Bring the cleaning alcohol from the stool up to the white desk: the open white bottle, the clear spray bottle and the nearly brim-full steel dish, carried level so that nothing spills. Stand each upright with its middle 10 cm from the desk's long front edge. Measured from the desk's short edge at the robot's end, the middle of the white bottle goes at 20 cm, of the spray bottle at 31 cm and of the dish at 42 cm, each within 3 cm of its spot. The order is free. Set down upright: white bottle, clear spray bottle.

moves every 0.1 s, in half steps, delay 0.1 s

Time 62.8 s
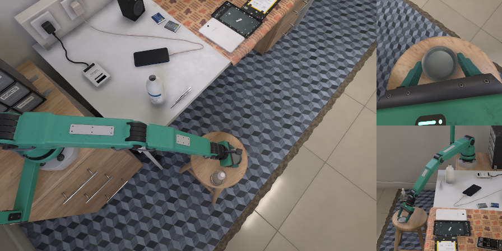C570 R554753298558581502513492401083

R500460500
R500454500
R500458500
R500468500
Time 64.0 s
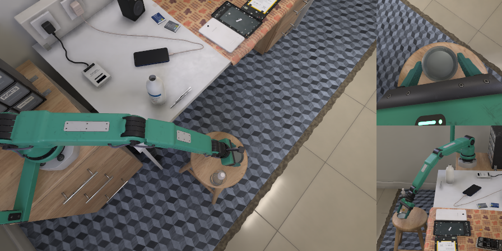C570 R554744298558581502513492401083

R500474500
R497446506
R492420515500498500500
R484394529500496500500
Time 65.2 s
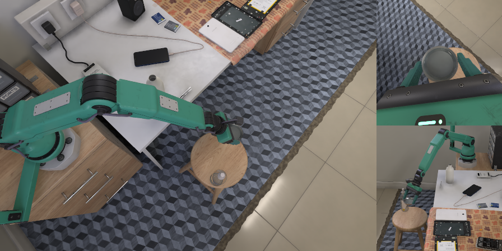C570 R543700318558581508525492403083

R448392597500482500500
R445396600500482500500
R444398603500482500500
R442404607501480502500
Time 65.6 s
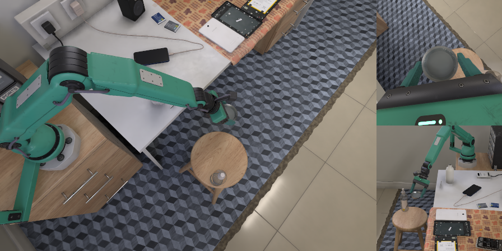C570 R534683334557581514534492406083

R441410609500478500500
R437418614500478500500
R434426618500476500500
R432440621500476500500
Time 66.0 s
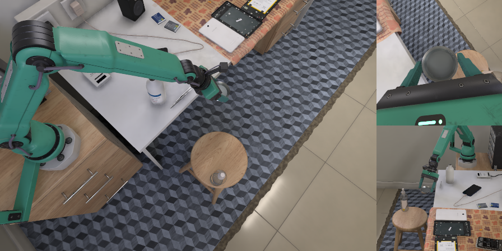C570 R525668351555581521545492411083

R431456624500476500500
R432484621500476500500
R436510612500478500500
R445536596500480500500
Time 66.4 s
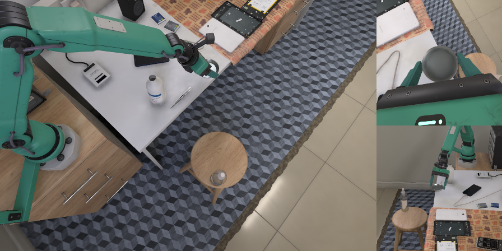C570 R514662370552581528557492418083

R455552577500484500500
R470560553
R481562533500494500500
R491552516
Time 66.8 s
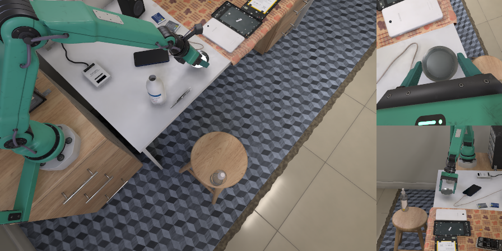C570 R507670382549581532563492423083

R495538507
R499520503
hold
hold
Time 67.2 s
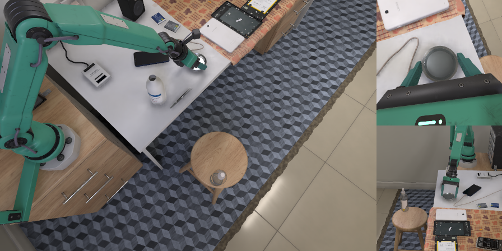C570 R506676383549581533564492424083

hold
hold
hold
R500500500500500500515
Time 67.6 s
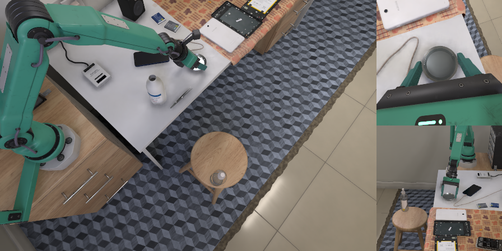C570 R506676383549581533564492424083

hold
hold
hold
R499498498
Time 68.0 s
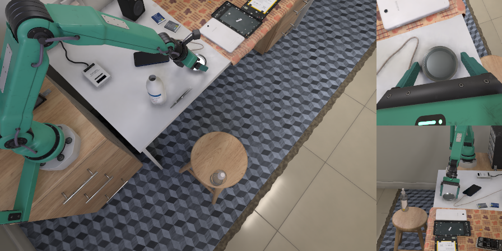C570 R506676383549581533564492424098

R494484494
R490466485
R484444466500504500500
R481428440500508500500
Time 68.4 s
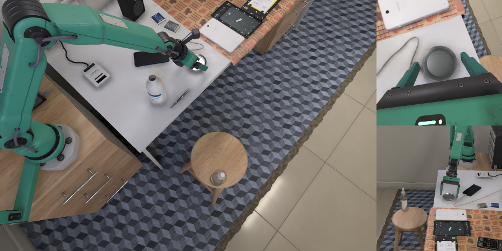C570 R505673382549581533564492424098

R484426408500514500500
R492436384498518501500
R503456367498522501500
R510474358498524501464
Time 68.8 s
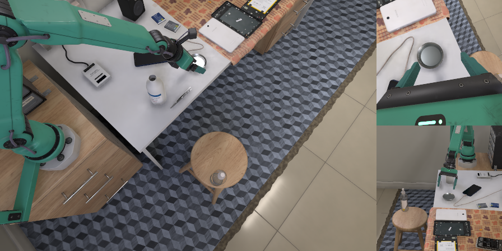C570 R503662368551581529558492419098

R516492353499528503500
R522504352499530503500
R525516350499530503500
R528522350498530501500
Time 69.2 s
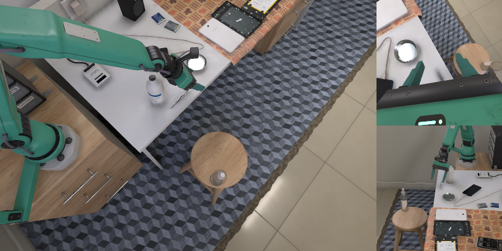C570 R506660345554581521545493411062

R529528352498530501500
R529532352499530503500
R530536354499530503500
R531540356499530503500
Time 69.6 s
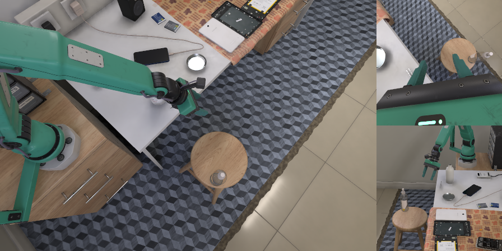C570 R510665321556582511530493405062

R532544358498528501500
R532550358498528501500
R534556361500526500500
R534564366500526500500
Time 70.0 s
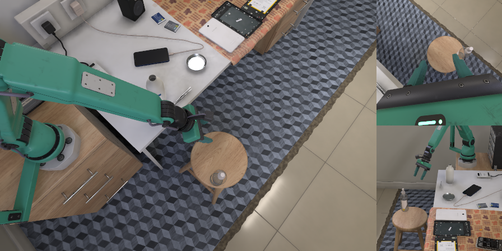C570 R516672299556583502515493401062

R535576376500524500500
R535586388500520500500
R534600407500516500500
R531604426500512500500
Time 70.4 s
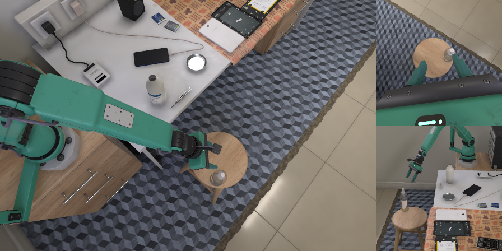C570 R522684280556583495502493400062

R524592453500508500500
R518568474
R509540488
hold
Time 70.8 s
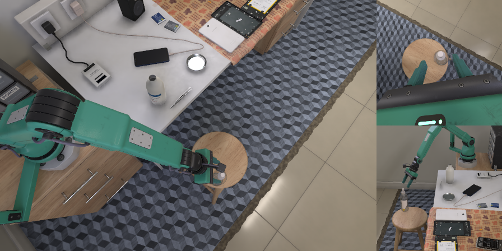C570 R526698272555583492497493400062

hold
hold
R500502500
R504514500
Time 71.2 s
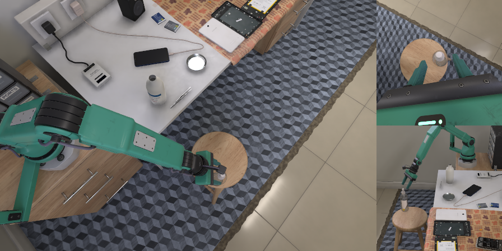C570 R526700272555583492497493400062

R511530499
R523554497
R532574496
R532574496
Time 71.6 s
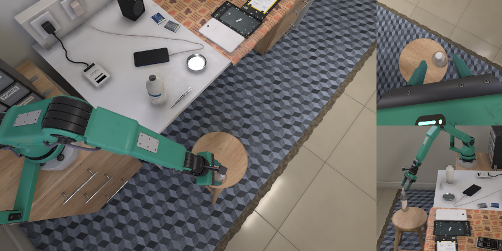C570 R528705272555583492497493400062

R523558497
R512534498
R506516499
hold
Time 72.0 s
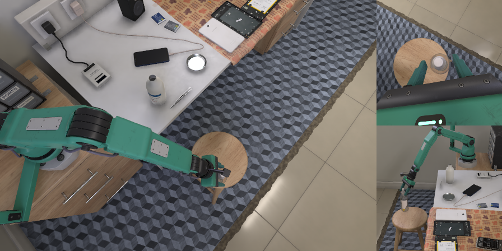C570 R532714271555583492497493400062

R500502500500500500460
R500500500500500500460
R500500500500500500460
hold
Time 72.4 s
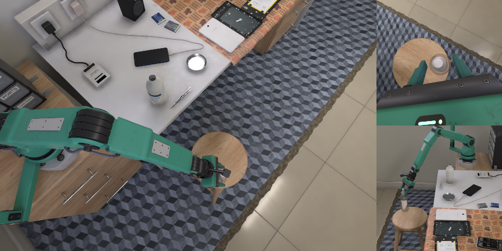C570 R532715271555583492497493400050

R500500500500500500481
hold
R500498500
R500492500
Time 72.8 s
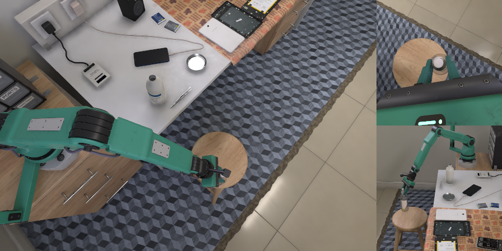C570 R532715271555583492497493400031

R500480500
R500462500
R500450500
R500448500
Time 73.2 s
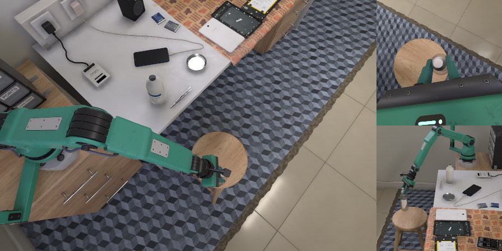C570 R532711271555583492497493400030

R500460500
R500476500
R500488500
hold
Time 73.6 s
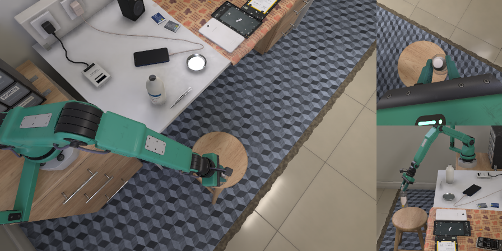C570 R532705271555583492497493400030

hold
hold
R500484500
R499462503
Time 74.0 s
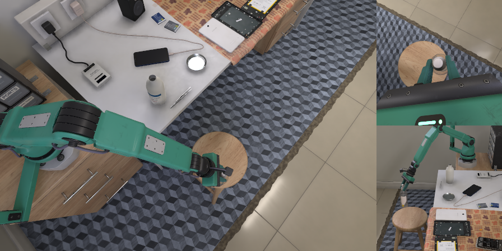C570 R532705271555583492497493400030

R495426512500498500500
R489398526500496500500
R480378543500492500500
R471370556500490500500
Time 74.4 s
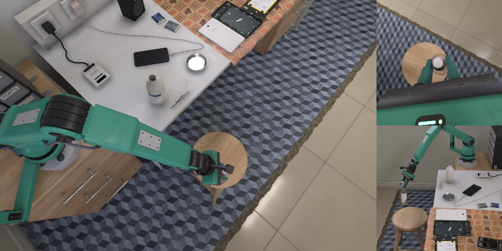C570 R531693273556583493498493400030

R466372571500488500500
R463378582501486502500
R457384589501484502500
R456388595500482500500
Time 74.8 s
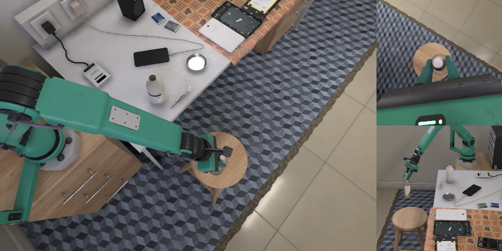C570 R525672285556583497505493400030

R453390598500482500500
R452392601500480500500
R452394604500480500500
R451398606500478500500
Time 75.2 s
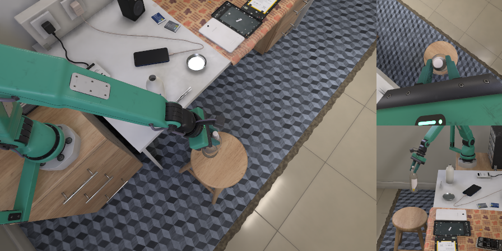C570 R518654300556583502515493401030

R450400609500478500500
R449402612500476500500
R447408615500476500500
R446414618500474500500
